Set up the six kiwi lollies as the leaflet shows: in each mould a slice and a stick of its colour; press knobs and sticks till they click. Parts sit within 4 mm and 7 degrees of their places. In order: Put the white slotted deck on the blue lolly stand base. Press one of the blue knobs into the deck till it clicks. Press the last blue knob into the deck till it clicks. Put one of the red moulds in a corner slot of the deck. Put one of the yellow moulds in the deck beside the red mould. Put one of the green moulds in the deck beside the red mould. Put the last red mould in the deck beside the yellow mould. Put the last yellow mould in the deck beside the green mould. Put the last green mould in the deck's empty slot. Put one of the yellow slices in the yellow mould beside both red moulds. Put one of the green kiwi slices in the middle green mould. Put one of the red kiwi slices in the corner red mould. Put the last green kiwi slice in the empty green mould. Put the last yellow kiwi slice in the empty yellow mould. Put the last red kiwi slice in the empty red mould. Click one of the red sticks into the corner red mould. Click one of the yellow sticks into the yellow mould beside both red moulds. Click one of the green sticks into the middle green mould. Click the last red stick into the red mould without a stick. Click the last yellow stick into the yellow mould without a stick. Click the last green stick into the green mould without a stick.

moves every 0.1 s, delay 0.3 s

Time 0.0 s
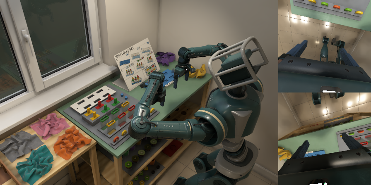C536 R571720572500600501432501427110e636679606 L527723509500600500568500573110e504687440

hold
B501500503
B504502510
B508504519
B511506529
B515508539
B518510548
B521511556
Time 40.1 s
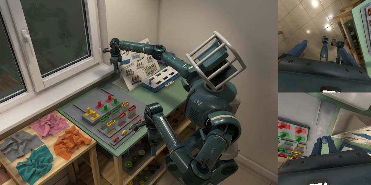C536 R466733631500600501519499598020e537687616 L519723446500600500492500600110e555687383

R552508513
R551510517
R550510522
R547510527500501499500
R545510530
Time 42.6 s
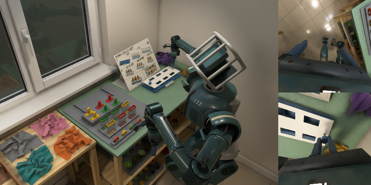C536 R577758697500600500522500598020e615709634 L519723446500600500492500600110e555687383

R500500500
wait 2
R500501500
R501503499
R502505498
R501505499
R500505500
R499506500
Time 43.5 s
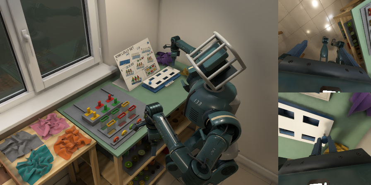C536 R577758697500600500521500598020e615709633 L519723446500600500492500600110e555687383

R500506500
R500506500
R500506500
R500505500
R500505500
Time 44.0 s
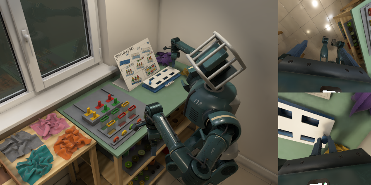C536 R577762697500600500521500598020e616710633 L519723446500600500492500600110e555687383

R500506500
R500506500
R500505500
R500505500
R501506500
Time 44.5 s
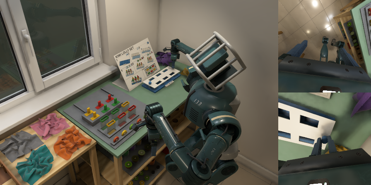C536 R577765697500600500521500598020e616711633 L519723446500600500492500600110e555687383

R500506500e500505499
R500506500e500507498
R500506500e500503499
R500507500e500502499
R500510500
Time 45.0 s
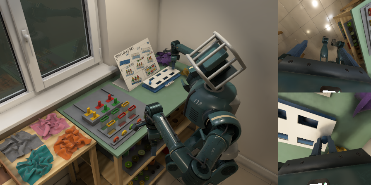C536 R577768697500600500522500598020e616712633 L519723446500600500492500600110e555687383

R501511500
hold
R500509500
hold
hold
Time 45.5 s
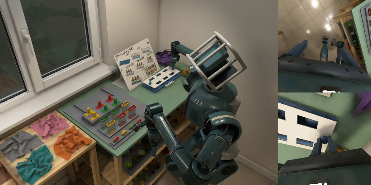C536 R577769697500600501522499598021e615713633 L519723446499600500492500600110e555687383

R500501500
R500497500499500500515
R500495500
hold
hold
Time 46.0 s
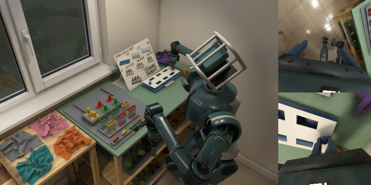C536 R577769697500600500522500598020e615713633 L519723446500600500492500600110e555687383

hold
hold
hold
R499486499
R498474497500499500500
R493474489500497500500
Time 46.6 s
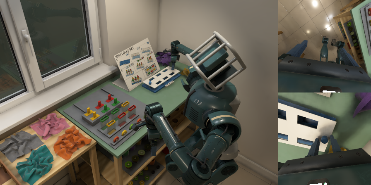C536 R577768697500600500522500598035e615712633 L519723446500600500492500600110e555687383

R487483479500495500500
R480491467500493500500e513506494
R474496457500491500500e514507493
R470498453499489500500e509506495
R470498452499489500500e505504497
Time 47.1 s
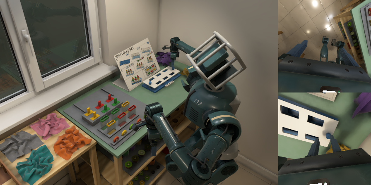C536 R574758692500600500517500598035e618710632 L519723446500600500492500600110e555687383

R470498452499489500500e503497499
R470498451499489500500e501490501
R470498451499489500500e496493503
R469498451499490500500e490497505
R469498452499490500500e484499507
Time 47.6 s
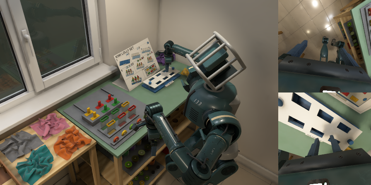C536 R559756668500600501499499600035e623712630 L519723446500600500492500600110e555687383

R469498452499489500500e482497508
R470498452499489501500e479497508
R470498452499489501500e474494509
R470498452499489500500e469492510
R470498452500489500500e464492509
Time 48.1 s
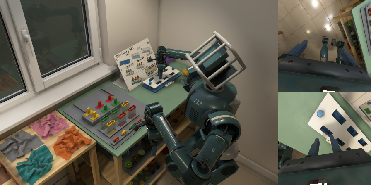C536 R543755643501600500479500598035e617709633 L519723446500600500492500600110e555687383

R470498452500489500500e458492507
R470498452499490500500
R471498452499490500500
R471497452500489500500
R470497453500489500500
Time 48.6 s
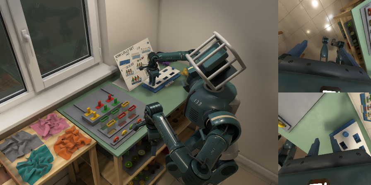C536 R527754617500600501460499591035e599705638 L519722446500600500492500600110e555687383

R470498453499489500500
R470498452499489501500
R471497452499490501500e448488481
R471497452500490500500e449486477
R471497454500489500500
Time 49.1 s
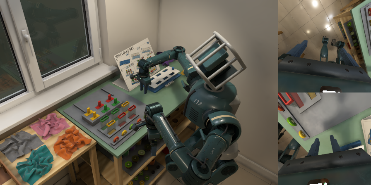C536 R511752591501600500442500582035e571699636 L519723446500600500492500600110e555687383

R473498458499489501500
R478501464499491501500
R485506475500495500500
R492510487500498500500
R497508496
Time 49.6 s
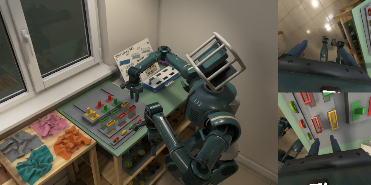C536 R496751567500600500427500569035e545693623 L519723446500600500492500600110e555687383

hold
hold
R500500500
hold
hold
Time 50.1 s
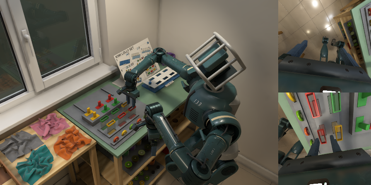C536 R492754560500600500424500565035e538693618 L519723446500600500492500600110e555687383

R502509496
R505518493
R504522495
R502519498
R500511500
hold
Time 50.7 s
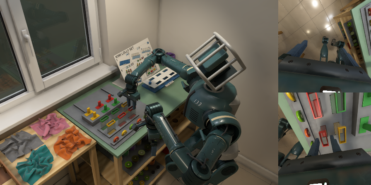C536 R493759558500600500424500565035e537695617 L519723446500600500492500600110e555687383

hold
R500500500500501500464
hold
R500500500500500500500
hold
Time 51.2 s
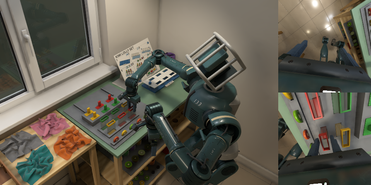C536 R493763558500600500424500565035e537697617 L519723446500600500492500600110e555687383

hold
hold
R500487501
R502475503
R507474514
R513481527
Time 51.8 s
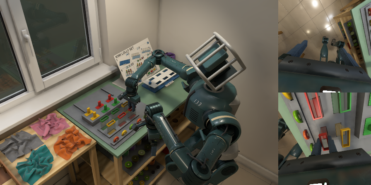C536 R493763558500600500425500566021e537697617 L519723446500600500492500600110e555687383

R519488539e536499527
R523492546e543501528
R525495549e548506527
R525495550e550508523
R525495550
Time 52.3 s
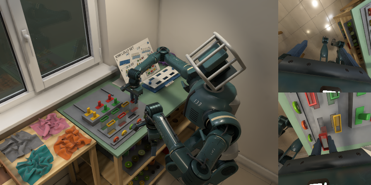C536 R498752568500600500425500566021e547694625 L519723446500600500492500600110e555687383

R525494549500501500500
R524494549
R524494549
R524494550
R525495550
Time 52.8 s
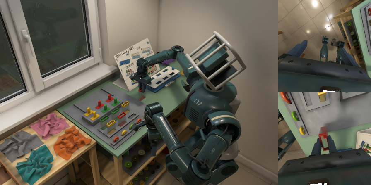C536 R512750594500600499425500566021e574699636 L519723446500600500492500600110e555687383

R525495550
R525495549e531513496
R525496549
R524497549
R524499549e524497495
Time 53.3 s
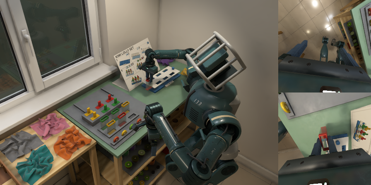C536 R525747621500600499425500566021e597705638 L519723446500600500492500600110e555687383

R524500549501501500500e520489496
R525501550e518489496
R525502550e511498497
R524502550
R524502549
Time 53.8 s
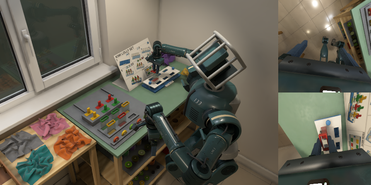C536 R538745647500600499426501567021e610706635 L519723446499600500492500600110e555687383

R525502549
R524503549
R523504546e492499502
R520505541e489499503
R513508528e491500502
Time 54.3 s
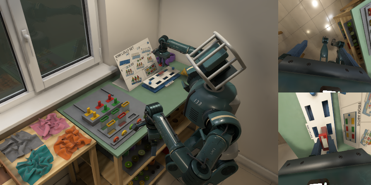C536 R552746674500600499426501567021e613704634 L519723446500600500492500600110e555687383

R506511515e494503501
R501508505e499501500
R499503501501501500500
hold
hold
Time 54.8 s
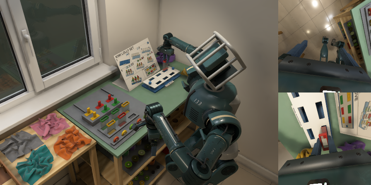C536 R561750692500600499426501567021e609704636 L519723446500600500492500600110e555687383

hold
R499501499
R498503498
R499509498500501500500
R500516499
R500519500
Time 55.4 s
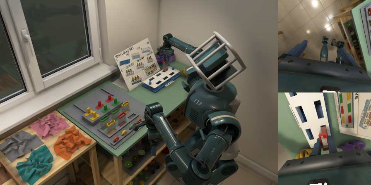C536 R561751692500600500426500568021e609704636 L519723446500600500492500600110e555687383

R500519500
R500517500
R500514500e499506500
R500508500
hold
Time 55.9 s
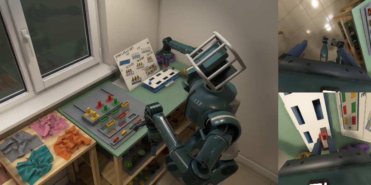C536 R560759691500600500427500568021e610704636 L519723446500600500492500600110e555687383

hold
hold
R500500500500500500513
hold
hold
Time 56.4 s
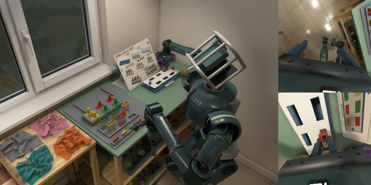C536 R560763691500600500427500568021e610706635 L519723446500600500492500600110e555686383

hold
hold
hold
R500485500
R499472499
R495469492
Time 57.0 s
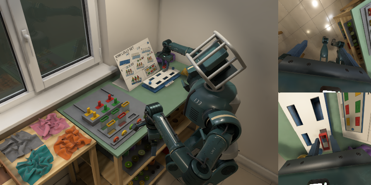C536 R560763691500600500427500568034e610706635 L519723446500600500492500600110e555686383

R489475483
R482486471
R475496460499499500500e506503498
R471500454e503504499
R470500453e499504500
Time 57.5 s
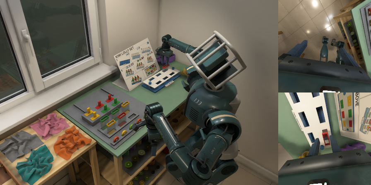C536 R557751686500600500427500568034e611704635 L519723446500600500492500600110e555686383

R470500453e493501502
R470501453e490499503
R470501453e488500503
R470500453500499500500
R470500453
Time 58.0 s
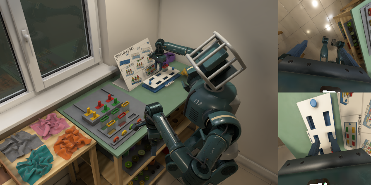C536 R542750662500600500426500568034e611705635 L519722446500600500492500600110e555687383

R471501452
R470500453
R470500453499499500500
R470500453
R471500453
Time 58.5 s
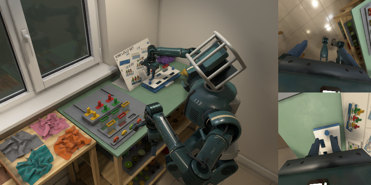C536 R526750637500600501426500567034e601703637 L519723446500600500492500600110e555687383

R471500453
R470500453
R470500453
R471500454
R471500453499499500500e455494485
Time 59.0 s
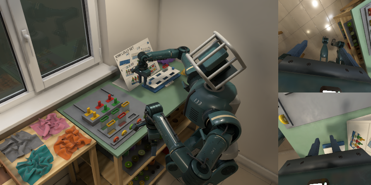C536 R510750612500600500425500567034e582700638 L519723446500600500492500600110e555687383

R470500453e454494482
R470500453e454495478
R471501454e456496475
R473501457e461494474
R476502462500499501500e468497476
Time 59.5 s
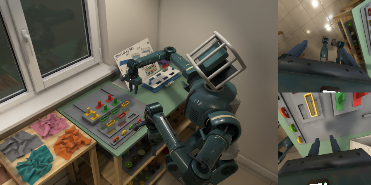C536 R494750587501600500425501566034e557698631 L519723446500600500492500600110e555687383

R484506474
R492511487
R497509496
hold
hold
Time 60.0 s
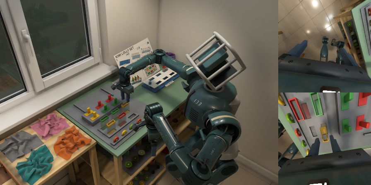C536 R482752568500600500424500565034e538696618 L519723446500600500492500600110e555687383

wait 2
R500510501
R500521501
R501523501
R501518500
R500510500
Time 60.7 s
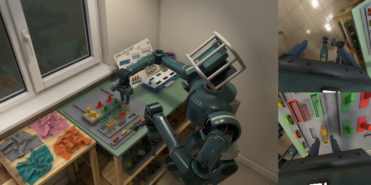C536 R482755568500600500424500565034e537698618 L519723446500600500492500600110e555687383

hold
hold
R500499500500500500466
hold
R500500500
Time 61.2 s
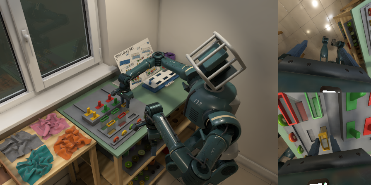C536 R482763568500600500424500565034e537701618 L519723446500600500492500600110e555687383

hold
hold
hold
R500488500
R501476501
R507473508
